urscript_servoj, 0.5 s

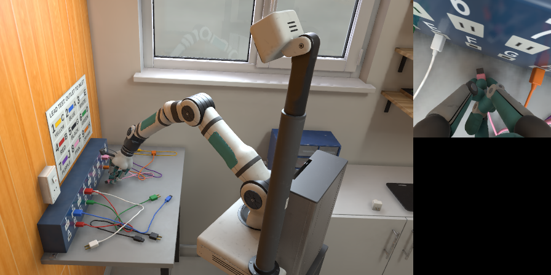R joints 2 50 80 41 41 55, 764 79 33, 28 42 -86, 11 -91 -41, 14, tips 0 24 108, -22 9 82, 10 9 147, 4 -7 129, -12 -6 145. Torso joints 672. Base. Camera -285 824 944, 51 -71 -48, -80 -60 5
servoj([0.0431, 0.8649, 1.3945, 0.7201, 0.7182, 0.9671])
rq_move(232)
set_thumb([0.000, 0.024, 0.108])
set_index([-0.022, 0.009, 0.082])
set_middle([0.010, 0.009, 0.147])
set_ring([0.004, -0.007, 0.129])
set_little([-0.012, -0.006, 0.145])
set_torso([0.672])
set_base([0.000, 0.000, 0.0000])

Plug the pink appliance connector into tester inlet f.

servoj([-0.0597, 0.7259, 1.6307, 0.7411, 0.3873, 1.3260])
rq_move(231)
set_thumb([0.000, 0.028, 0.100])
set_index([-0.020, 0.007, 0.094])
set_middle([-0.003, -0.003, 0.136])
set_ring([0.008, -0.012, 0.123])
set_little([0.002, 0.005, 0.134])
set_base([0.000, 0.000, 0.0001])
